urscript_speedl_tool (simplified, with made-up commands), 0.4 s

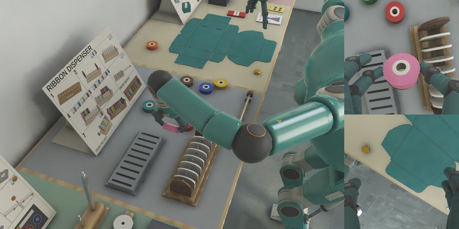R 367 767 1438, 0 100 -1, -29 1 96, 126, tips 0 -75 146, 12 74 147, -12 74 147. L -5 828 836, 13 95 28, 81 6 -58, 62, tips 0 35 146, 12 -54 146, -12 -33 147. Base. Camera 1750, 0 68 73, 100 1 0

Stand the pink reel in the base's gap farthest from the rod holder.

right: speedl(in_tool([0.000, 0.000, 0.000, 0.00, 0.00, 0.00]), a=5)
right: rq_move(0)
right: set_thumb([0.000, 0.000, 0.000])
right: set_index([0.000, 0.000, 0.000])
right: set_middle([0.000, 0.000, 0.000])
left: speedl(in_tool([-0.151, 0.176, -0.053, -0.18, -1.14, -0.12]), a=5)
left: rq_move(160)
left: set_thumb([0.000, 0.000, 0.000])
left: set_index([0.000, 0.000, 0.000])
left: set_middle([0.000, 0.000, 0.000])
set_base([0.000, 0.000, 0.000])
